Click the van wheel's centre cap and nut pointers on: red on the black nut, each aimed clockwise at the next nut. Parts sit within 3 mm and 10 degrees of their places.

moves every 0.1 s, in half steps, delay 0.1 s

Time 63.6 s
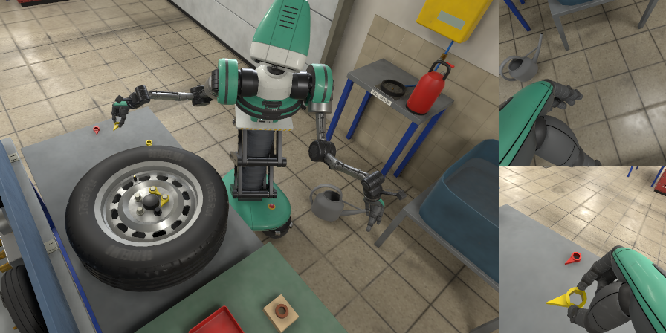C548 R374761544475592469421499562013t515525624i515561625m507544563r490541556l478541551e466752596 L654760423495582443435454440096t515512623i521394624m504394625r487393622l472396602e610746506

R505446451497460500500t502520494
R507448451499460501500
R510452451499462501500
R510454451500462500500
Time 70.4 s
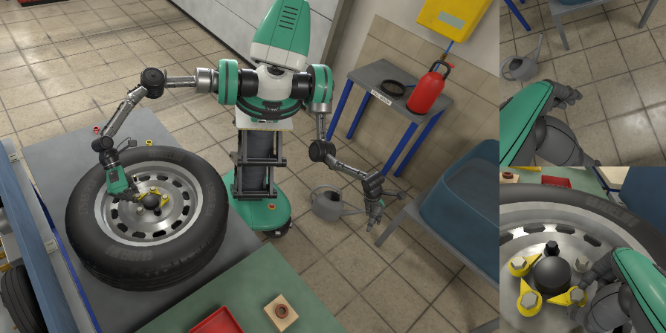C548 R424748430541591505516498401012t516526624i516561625m507546562r490543556l478542551e426692529 L654760423495582443435454440096t515512623i521394624m504394625r487393622l472396602e610746506

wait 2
R499496501t503530489i506471486
R499498501t501511498i502489497
Rt500499500i500501500
R499494501t500499500i500501500
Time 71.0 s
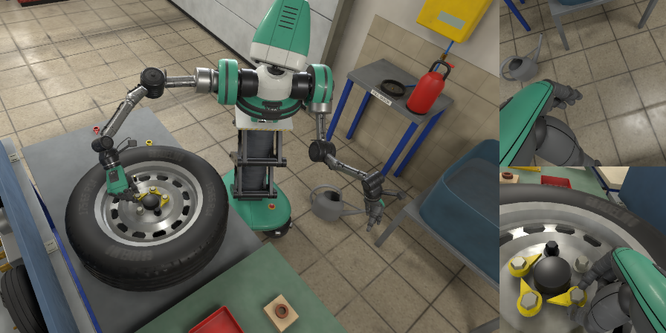C548 R424748430541591505516498401013t516526624i515562625m507546562r490543556l478542551e426692529 L654760423495582443435454440096t515512623i521394624m504394625r487393622l472396602e610746506

R499482501t500499500i500501500
R499468504t500498500i500501500
R497452520501502501500t500495500i500505500m500500502r500499501l500499501
R493442538500506503500t500491500i500512500m500497504r500499502
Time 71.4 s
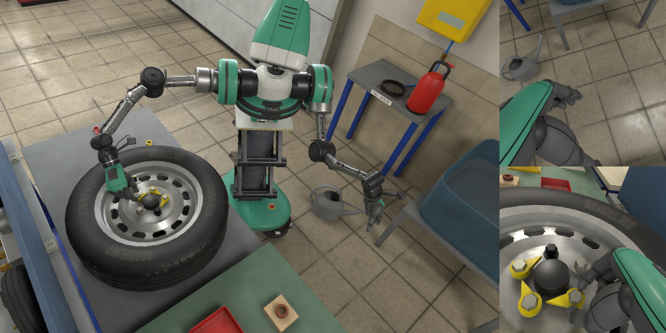C548 R423744431541591505516498401016t516524624i515564625m507546562r490543556l478542551e425691530 L654760423495582443435454440096t515512623i521394624m504394625r487393622l472396602e610746506

R484442564500514506500t499488500i499516500m500499504r500498506l501498505
R477448582500522511500t499488500i500516500m500498508r500499504l501499504e485604588
R465458590500530514500m500500506r501497504l501499506
R454468596503534517500m500500506r500498503
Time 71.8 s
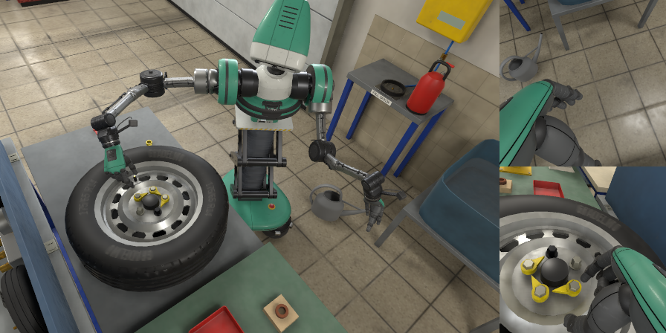C548 R420732442537593500507497400035t515512624i515581625m507544568r490541561l478540555e422705545 L654760423495582443435454440096t515512623i521394624m504394625r487393622l472396602e610746506

R451476596504534516500r500499503l500499504
R447482594506534514500l500500502
R446488593507534516500m500500501r500501502
R447492589507534516500
